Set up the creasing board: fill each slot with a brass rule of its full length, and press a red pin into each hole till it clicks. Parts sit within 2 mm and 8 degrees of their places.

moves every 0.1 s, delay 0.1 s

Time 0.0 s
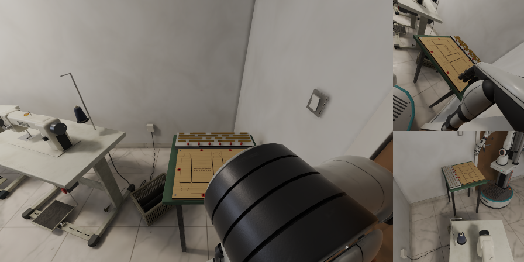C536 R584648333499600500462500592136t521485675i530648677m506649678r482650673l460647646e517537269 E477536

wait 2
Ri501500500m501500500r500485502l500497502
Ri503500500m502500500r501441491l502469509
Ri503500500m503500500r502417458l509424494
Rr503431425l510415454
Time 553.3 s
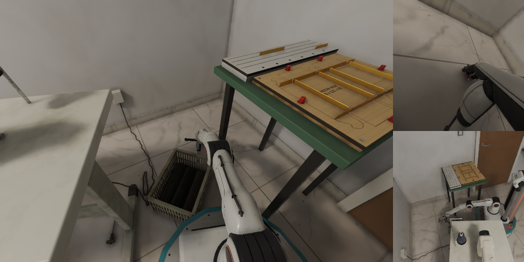C545 R505767455498599483512517598136t524455662i534681660m506690666r479678661l456641649e520634351 E492545

Rt498522511
Rt496525511
Rt495524508
Rt496527507
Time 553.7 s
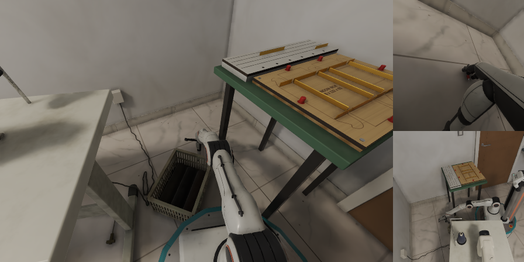C545 R505767455498599483512517598136t521474671i534681660m506690666r479678661l456641649e520634351 E492545

hold
Rt499512502
hold
hold
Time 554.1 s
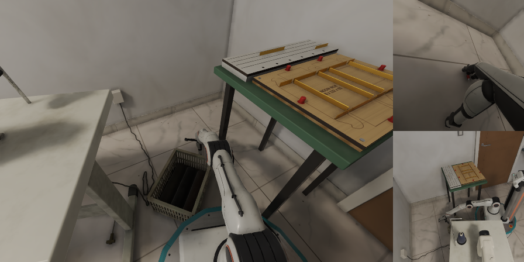C545 R505767455498599483512517598136t517501678i534681660m506690666r479678661l456641649e520634351 E492545

R501498498499500500500t500498500
R501497496498501500500t500497500
R501496495497502501500
R500495495497502501500
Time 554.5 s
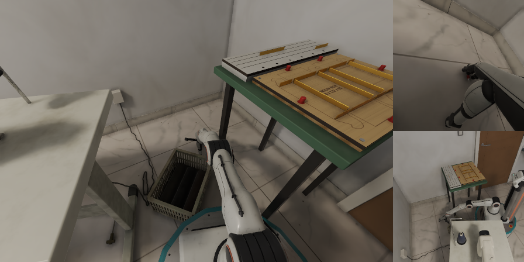C545 R505766454498598481513519597136t517499678i534681660m506690666r479678661l456641649e520634351 E492545

R501495494497502501500t500501500
R501496494497502501500
R501497494496502500500
R501495494496502500500
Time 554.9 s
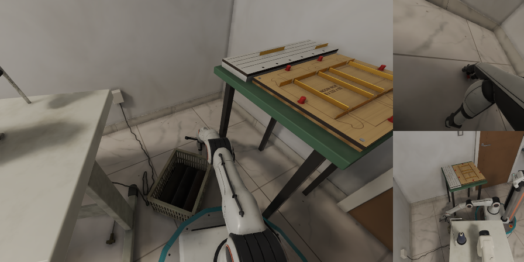C545 R506765451496597476516525596136t517500678i534681660m506690666r479678661l456641649e521632352 E492545

R501495494497502501500
R501496494497502501500
R501496494496502501500t500499500
R501495494497502500500
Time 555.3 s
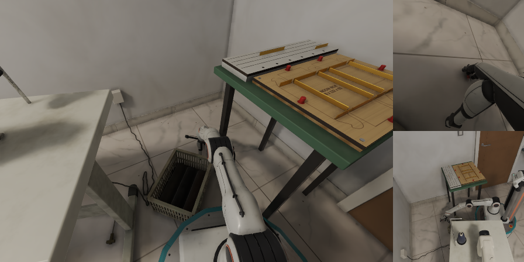C545 R506763448494596472518529594136t517500678i534681660m506690666r479678661l456641649e521630352 E492545

R501496495497502500500
R500497497
R501498498499501500500t500501500
hold
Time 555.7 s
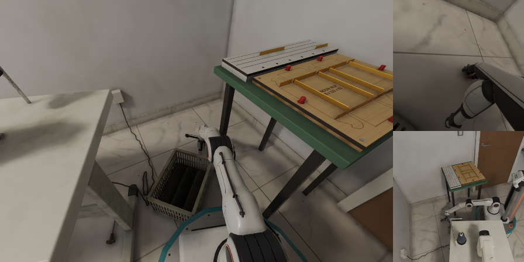C545 R506762446493595469521532592136t517499678i534681660m506690666r479678661l456641649e521629352 E492545

hold
hold
R499499499499501501500
R498498498498503501500t500499500
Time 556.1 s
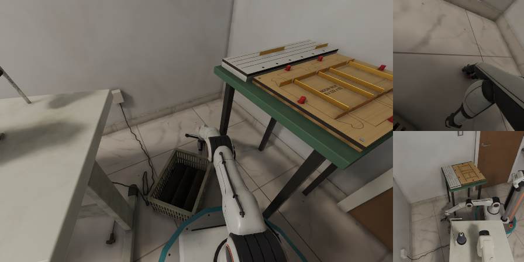C545 R506762446492594468521533592136t517500678i534681660m506690666r479678661l456641649e521629352 E492545

R498497497498504500500
R497496496498505500500
R496496496497505501500
R497496497497505501500
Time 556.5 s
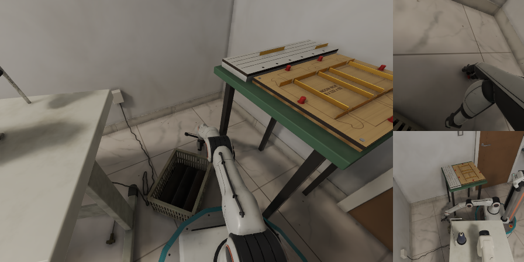C545 R505761444490593466527536589136t517499678i534681660m506690666r479678661l456641649e520629352 E492545

R497496496497505501500t500501500
R497496496497505500500
R497496497497505500500
R498497497497506501500
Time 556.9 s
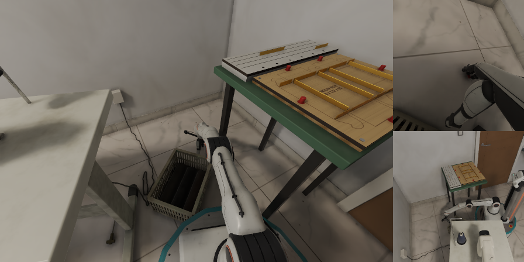C545 R503759443486591462535541585136t517500678i534681660m506690666r479678661l456641649e519630352 E492545

R498497497497506501500
R498497497497505501500t500499500
R498497497497505501500
R498496497497505500500m500501501
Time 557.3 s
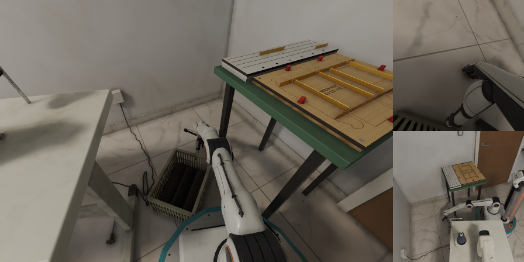C545 R502759442482590460541544580136t517499678i534681660m506690666r479678661l456641649e519631352 E492545

R498497497498504500500
R499498498498503501500t500501500
Rm500499500
hold
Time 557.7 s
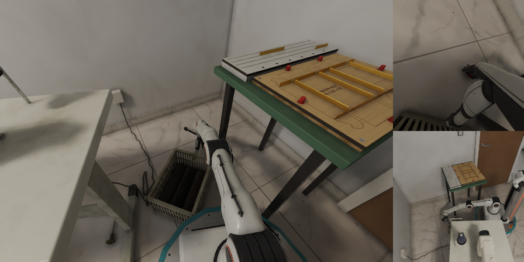C545 R501758441479588458545547576136t517499678i534681660m506691667r479678661l456641649e519633351 E492545

Rm500499499
hold
R500499499500500500500t500499500m499499499r501500500
R499497500m499500500
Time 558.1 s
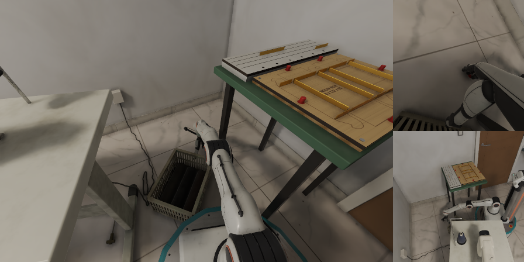C545 R501758441479588458545547576136t517500678i534681660m506690665r479678661l456641649e519633351 E492545

R499495500r501500499
R500492501m500501501
R501490503500501500500r499500500
R505490505502503499500t500501500
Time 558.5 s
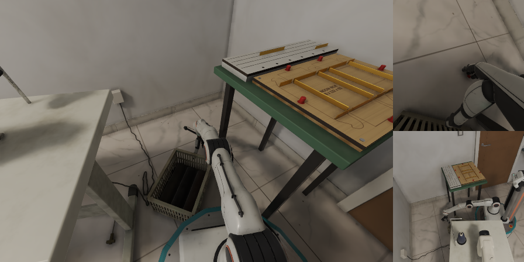C545 R501756441479588458545547576136t517499678i534681660m505691666r480678660l456641649e519632352 E492545

R509493507505506498500
R514494509508509496500
R517495511510511495500
R517496512510511495500t500499500
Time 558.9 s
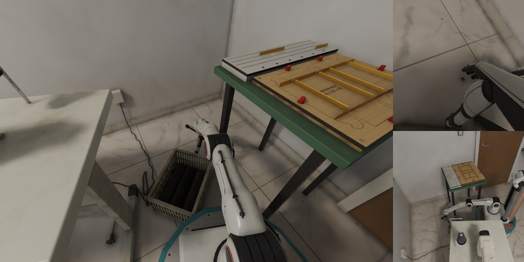C545 R506753445479592468555538574136t517500678i534681660m505691666r479678661l456641649e519625352 E492545

R518500512510511495500
R517504512510512495500
R517508512510512495500
R517511512510512494500t500501500
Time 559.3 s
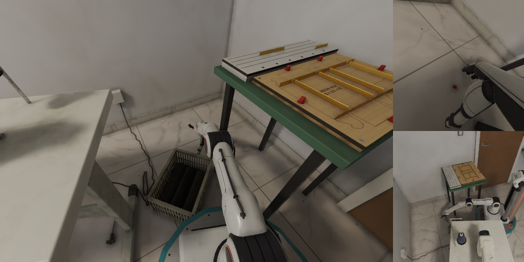C545 R514754452481597486570523567136t517499678i534681660m505691666r479678661l456641649e520622352 E492545

R516513512510511494500
R513513510509510495500
R510511508507508497500
R506505505505504498500t500499500
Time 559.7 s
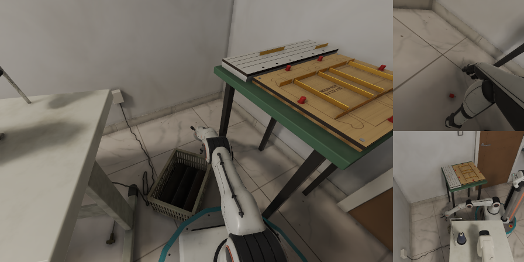C545 R520760458487599502581510558136t517500678i534681660m505691666r479678661l456641649e519630352 E492545

R502501501
hold
hold
hold
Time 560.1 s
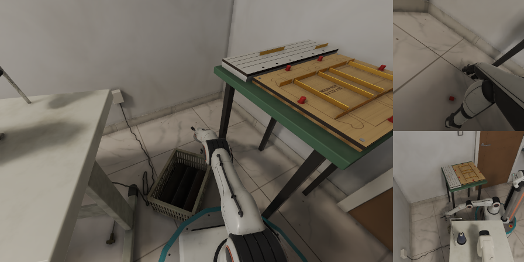C545 R521761459488599505582507556136t517499678i534681660m505691666r479678661l456641649e519632351 E492545

Rt500501500
Rt501500500i499498501m500498501
Rt501497500i496491506m500468511r500488506l499502498
Rt502491499i491480512m500414504r502435509l500475506
Rt503487498i489473514m502386462r505394478l508431492
Rt503489498i492477510m503413432r506403436l514417454
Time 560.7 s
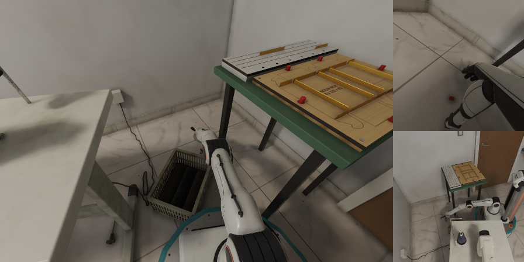C545 R521761459488599505582507556136t518495678i529672666m505649678r479654670l455635652e519632351 E492545

Rm503462445r504449433l514449435
Rr502487462l504486448
Rm501498491l501500481
Rm500500494r500500497l501500497
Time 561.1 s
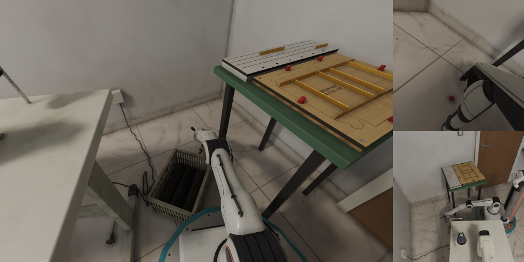C545 R521761459488599505582507556097t521485675i522645677m509562611r486557601l470555589e519632351 E492545

Rr500500497l500500497
Rr500500497l500501496
Rr500500497
Rr500500497
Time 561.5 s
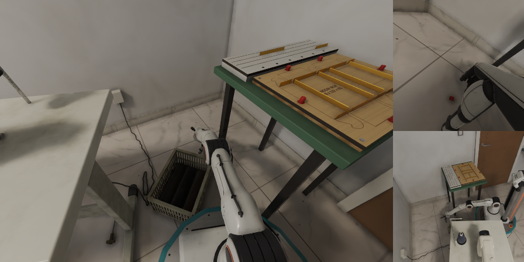C545 R521761459488599505582507556098t521485675i521645677m508562606r486556598l470555586e519632351 E492545

Rr500500497
hold
Rr500501498
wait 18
R500499500500499499500t500506501i500498500
R501500500499497499500t500511502i500493501
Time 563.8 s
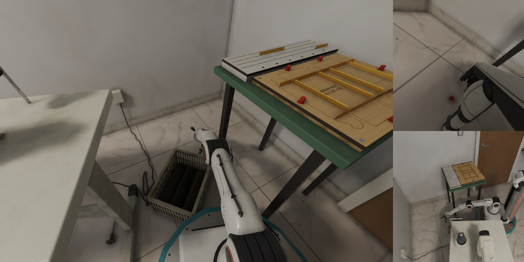C545 R521761459488599505582507556097t521485675i521645677m508562606r486557594l470555585e518632351 E492545

R501500500499495498500t500515501i500490500
R501501500499494498500t500512500i500493499
R501501500499494498500t500509500
R502503500499494498500t500510500i500494499
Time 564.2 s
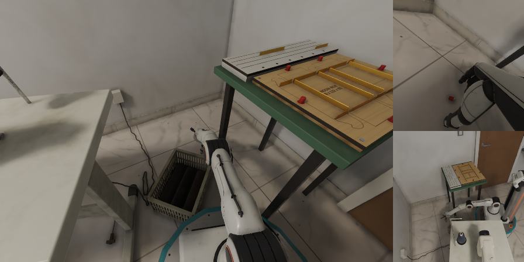C545 R522761459491600502578506563073t521502677i522631679m508562606r486557594l470555585e519633351 E492545

R501504500500494498500t500511500i500490500
R501504500500494498500t500510500i500489500
R501504501500494498500t500509500i500489500
R501506501499494498500t500508497i499489495
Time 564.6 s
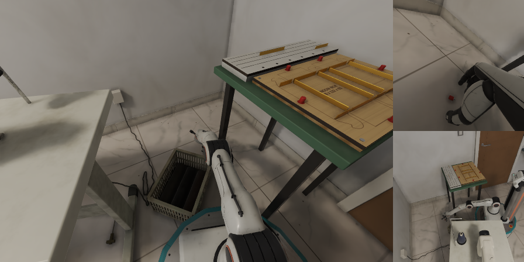C545 R522763458494600501573504569058t521513677i522621678m508562606r486557594l470555585e519633351 E492545

R501507500499494498500t500509492i500489488
R501507500500495498500t500510485i501488480
R501507500500496498500i502489484
R500506500500496498500i502490491
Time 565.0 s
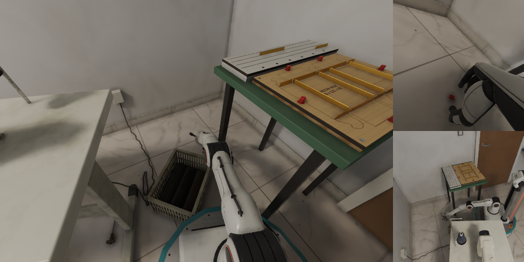C545 R523767459497600499566503575036t521526668i522605665m508562606r486557594l470555585e520637351 E492545

Rt502506492i502490498
R500500500t503511493i501494500
Rt502511495i500495500
Ri500497500
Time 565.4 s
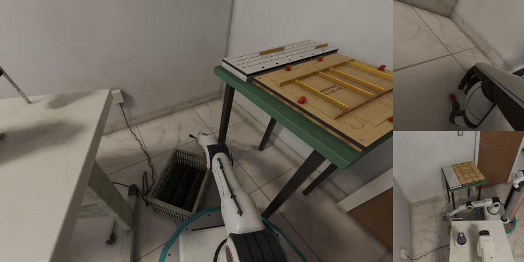C545 R523768459499600499564502577020t524536656i525593657m509562606r486557594l470555585e520639350 E492545

Rt500504499
hold
Rt500502500
Rt500498500i500498499
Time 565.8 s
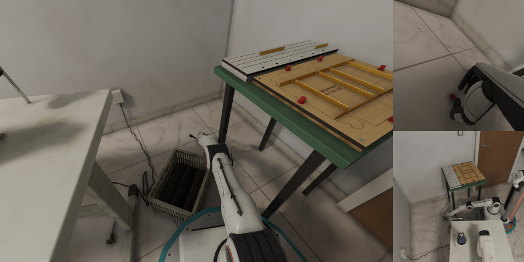C545 R523769459499600499564502577013t524542654i525591657m509562606r486557594l470555585e520639350 E492545

Rt501504498i501492497m500500497r500500498l500501498
Rt501502500i500499500m501500500r500500499l500500499
Rt501506498i501495498m500500499r500500499l500500499
Rt500499501i499503501m500500502r500500501l500500501
hold
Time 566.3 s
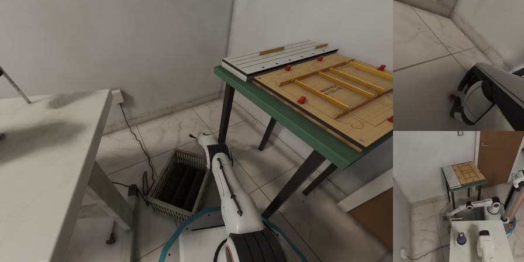C545 R523768459499600499564502577008t525545654i525587656m509562604r486557593l470556584e520639350 E492545

hold
hold
R500501500
R500504500
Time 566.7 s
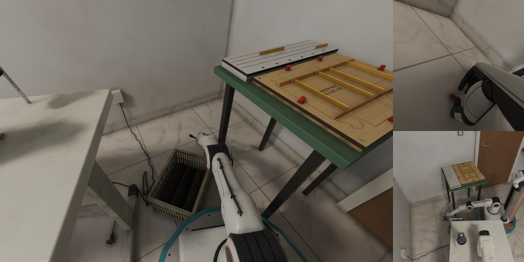C545 R523769459499600499564502577010t524544654i525589656m509562606r486557594l469556585e520640350 E492545

R500505500
R500504500
R500505499
R500504500
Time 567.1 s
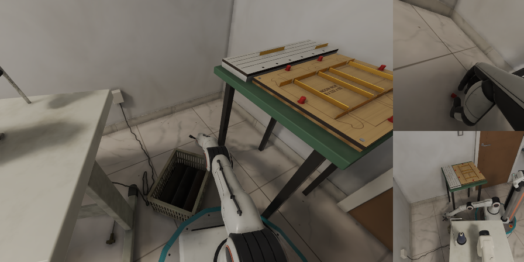C545 R523771459499600499564502577010t524544654i525589656m509562606r486557594l469556585e520643350 E492545

R500505500
R500504500
R500504500
R500503500
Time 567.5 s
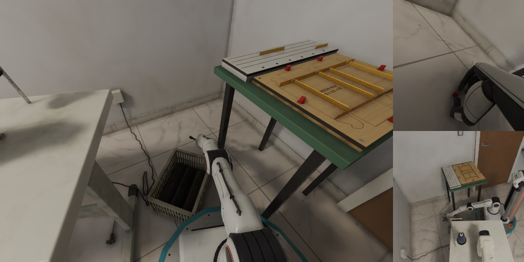C545 R523773459499600499564502577010t524544654i525589656m509562606r486557594l469556585e520647348 E492545

R500503499
R500501501
R500502500
R500502499
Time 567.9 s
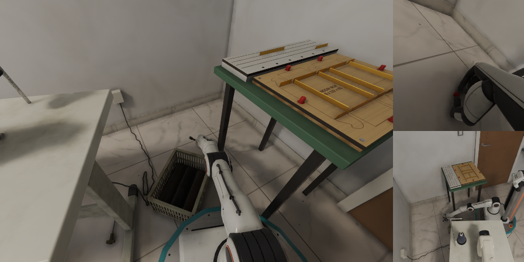C545 R523775459499600499564502577010t524544654i525589656m509562606r486557594l469556585e520649348 E492545

R500499500
Ri500501501
hold
R500499499
hold
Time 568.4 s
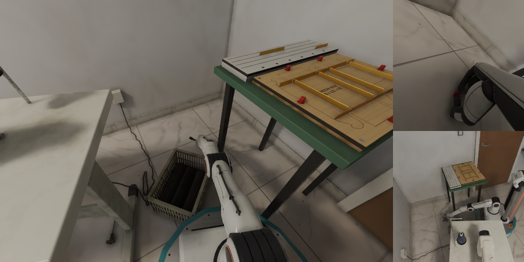C545 R523775459499600499564502577011t524543655i525589656m509562606r486557594l469556585e520650348 E492545

hold
Rt500503500i500498500
Rt500505500i500495500
Rt500505500
Ri501495500
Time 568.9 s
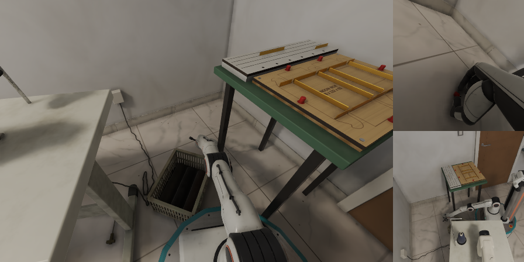C545 R523775459499600499564502577006t525547654i525586656m509562606r486557594l469556585e520650348 E492545

Rt500502500i501495500
Rt500502500i501495500
Rt500503500i500495500
Rt500499500i499500500
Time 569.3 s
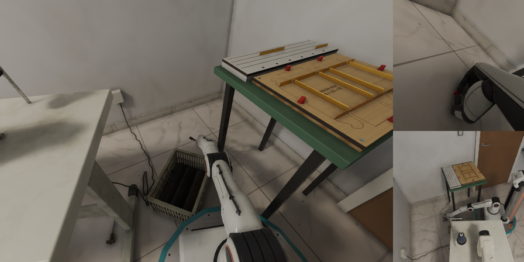C545 R523775459499600499564502577001t525549655i526581657m509562606r486557594l469556585e520650348 E492545

Rt500501499i500498499m500500498r500500499l501500499
Rt500503498i500497498m500499495r500500496l501501496
hold
R500497500t500504499m500500495r500500496l501501496
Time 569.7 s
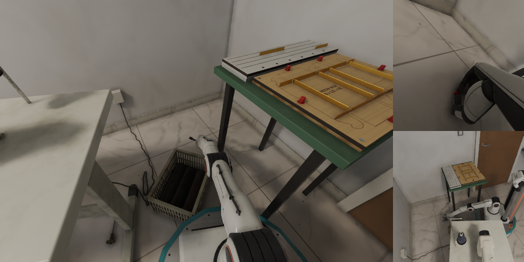C545 R523775459499600499564502577000t524550654i526580656m509561602r486557591l470556582e520650348 E492545

R500495500i501497499m500500495r500500496l501501497
R500493500r500500496l500501497
R500493499m500500496r500501496l500500497
R500491500i500496499m500501496r500501496l500501497
